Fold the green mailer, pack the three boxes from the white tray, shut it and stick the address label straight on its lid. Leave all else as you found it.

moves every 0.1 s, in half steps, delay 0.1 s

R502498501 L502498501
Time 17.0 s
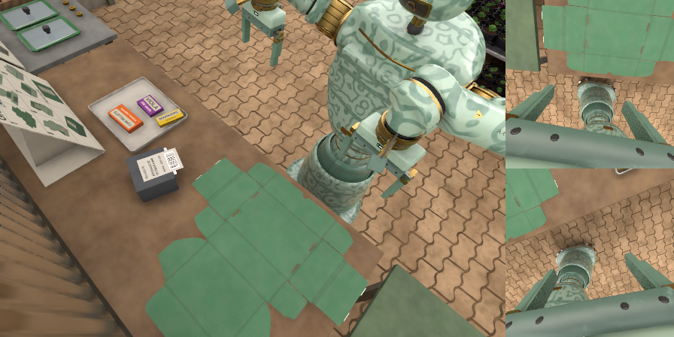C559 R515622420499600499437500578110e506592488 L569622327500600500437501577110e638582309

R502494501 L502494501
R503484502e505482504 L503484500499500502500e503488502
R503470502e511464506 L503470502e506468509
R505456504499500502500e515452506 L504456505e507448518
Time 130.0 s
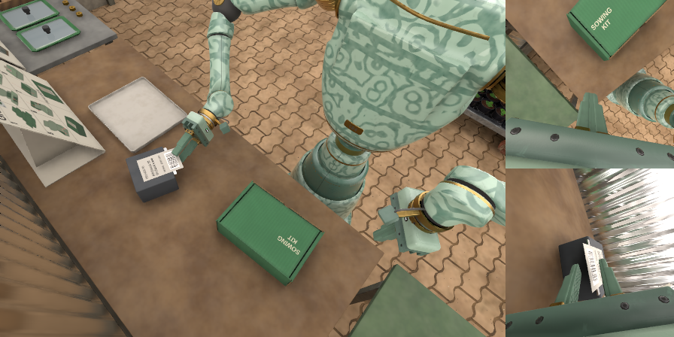C559 R458673363447523418477403488030e490618467 L579641299483599502510500599000e661587287

R500498500
R500498500501500502470
hold
hold
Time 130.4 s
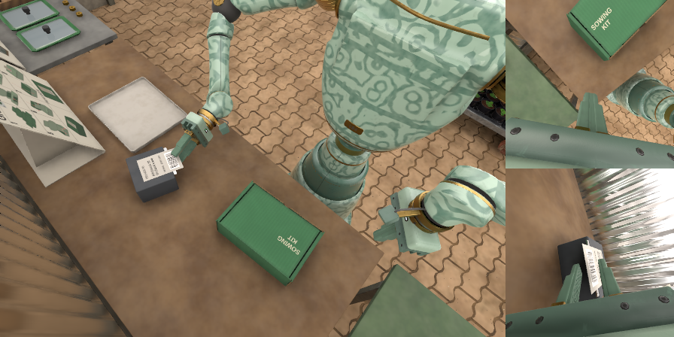C559 R458673363447523418477403488012e490618467 L579641299483598502510500599000e661587287

hold
hold
R503504503
R504496502
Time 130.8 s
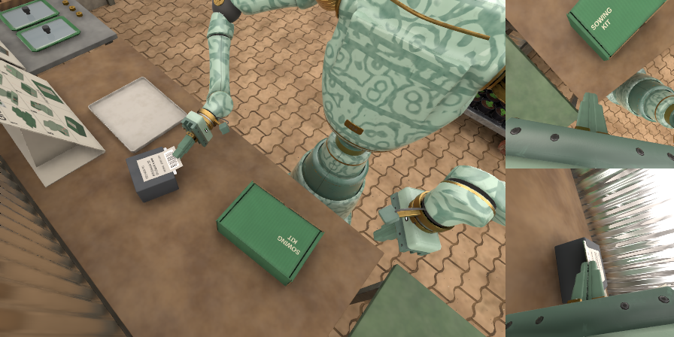C559 R458671362447521418479403489000e490618467 L579641299483598502510500599000e661587287

R508482503
R511466506
R513454510
R514450507
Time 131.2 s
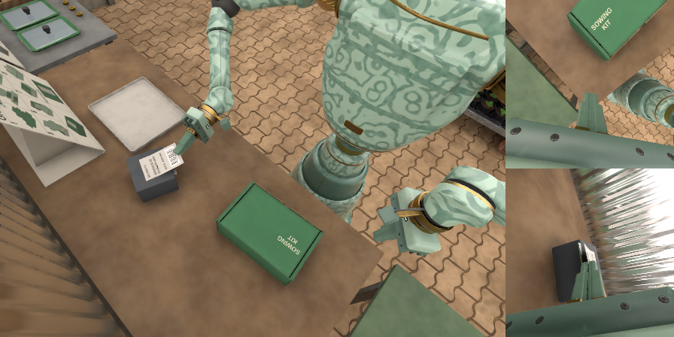C559 R459667363447523418477403488000e490615469 L579641299483598502510500599000e661587287

R515446505 L500500500
R514446507
R511464506
hold
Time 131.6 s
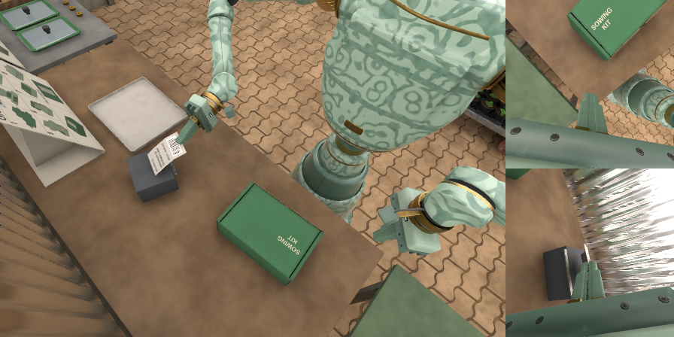C559 R462656365447523418477403488000e489609473 L579641299483598502510500599000e661587287

hold
hold
hold
R530488514
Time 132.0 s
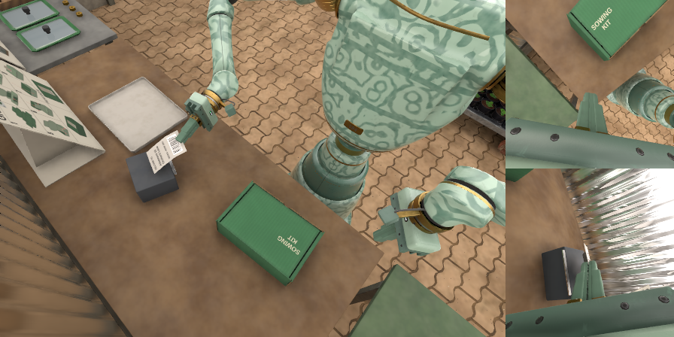C559 R462655365447523418477403488000e489608474 L579641299483598502510500599000e661587287

R559480523 L496496501498502501500
R579480509498494501500 L470482496501514504500
R587486481497488503500e499512490 L441466490502528509500
R589494453497484503500e494528466 L419456485503536510500
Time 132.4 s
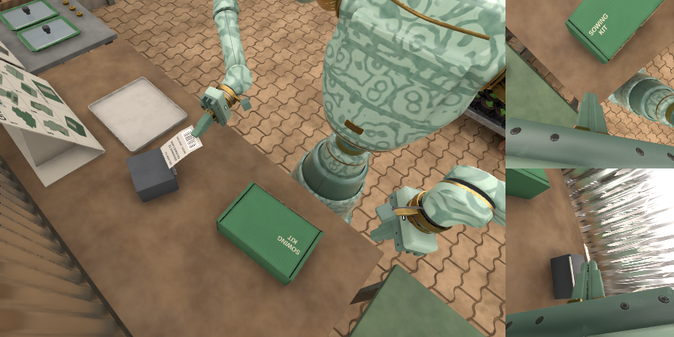C559 R478652366450522416479403488000e490608476 L573638298480598505520500598000e656586287

R590498436495482504500e494540450 L409452486505540512500
R592498429495480504500 L401452490506542513500
R592498426495478504500 L396460492505542515500
R592500426495478504500 L390486505505536515500
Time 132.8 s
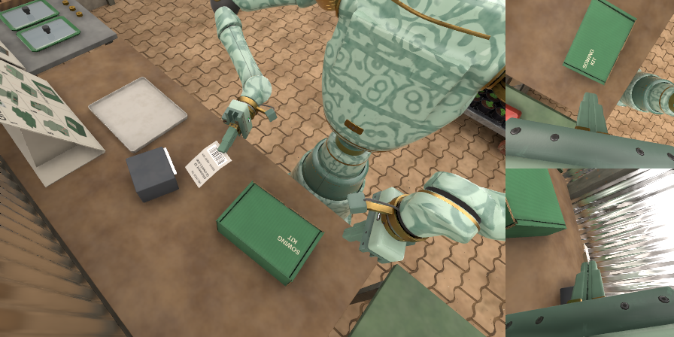C559 R494651353460519410482402488000e489615467 L555629296475596514545498589000e644585287

R592500426495478504500e504542428 L391516517505528515500
R589500429497478505500e504536425 L401544532505516512500
R587498430497478505500e508532424 L415564539502506509500
R584502433497480503500e514530427 L425572541502502506500
